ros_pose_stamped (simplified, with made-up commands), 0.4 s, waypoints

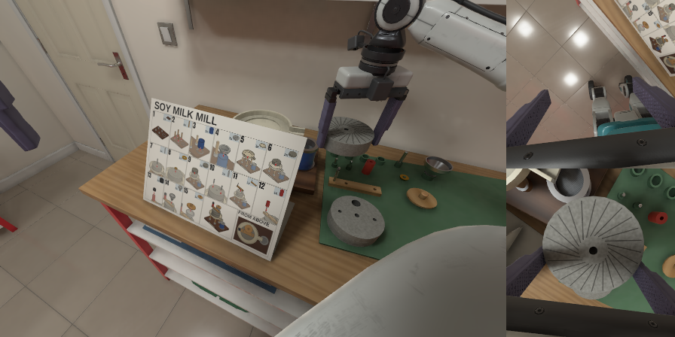R 381 -453 202, 0 0 -100, -44 -90 0, 127. L 417 146 373, 0 0 -100, 0 -100 0, 128. Base. Head -30 43. Camera 143 -42 492, 63 -37 -68, -50 -87 0
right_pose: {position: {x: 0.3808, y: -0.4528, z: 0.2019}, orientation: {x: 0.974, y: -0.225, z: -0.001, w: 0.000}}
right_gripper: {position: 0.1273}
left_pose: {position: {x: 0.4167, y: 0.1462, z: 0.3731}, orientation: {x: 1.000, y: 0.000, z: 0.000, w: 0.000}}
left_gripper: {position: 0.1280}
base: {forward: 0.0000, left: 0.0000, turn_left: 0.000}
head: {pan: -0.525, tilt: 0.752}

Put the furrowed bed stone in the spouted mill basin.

right_pose: {position: {x: 0.3793, y: -0.4528, z: 0.2060}, orientation: {x: 0.974, y: -0.225, z: 0.005, w: 0.001}}
right_gripper: {position: 0.0878}
left_pose: {position: {x: 0.4156, y: 0.1467, z: 0.3734}, orientation: {x: 1.000, y: 0.000, z: 0.001, w: 0.000}}
base: {forward: 0.0000, left: 0.0000, turn_left: 0.104}
